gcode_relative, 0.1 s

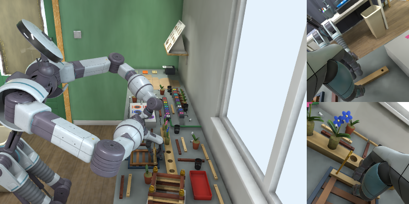R 700 -2 40, 3 2 -100, 100 -6 3, 10, tips 21 41 153, 33 71 155, 9 72 154. L 587 250 36, -1 0 -100, 100 3 -1, 26, tips 22 -35 153, 34 -81 155, 9 -81 154. Base. Camera 594 -1276 976, 6 90 -42, 100 -5 3

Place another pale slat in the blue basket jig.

T1 G91 G1 X0.0 Y0.0 Z0.0 A0.0 B0.0 C0.0 S0.0
T2 G91 G1 X0.1 Y-0.2 Z-0.6 A0.0 B0.0 C0.0 S26.1
